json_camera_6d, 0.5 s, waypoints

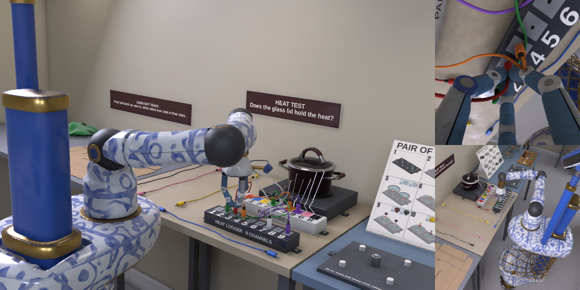R 55 172 1415, -4 97 25, -65 16 -74, 3, tips 0 -9 148, 9 5 148, -8 4 148. Base. Camera 590, 4 -97 -24
{"arm": {"position": [0.055, 0.172, 1.415], "rotation": [0.757, 0.191, -0.624, -0.652, 0.164, -0.741], "gripper": 0.003, "thumb": [0.000, -0.009, 0.148], "index": [0.009, 0.005, 0.148], "middle": [-0.008, 0.004, 0.148]}, "base": [0.000, 0.000, 0.000]}

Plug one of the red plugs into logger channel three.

{"arm": {"position": [0.057, 0.173, 1.415], "rotation": [0.758, 0.192, -0.623, -0.651, 0.165, -0.741], "gripper": 0.000, "thumb": [0.000, -0.004, 0.144], "index": [0.007, 0.002, 0.145], "middle": [-0.002, 0.003, 0.143]}, "base": [0.000, 0.000, 0.000]}
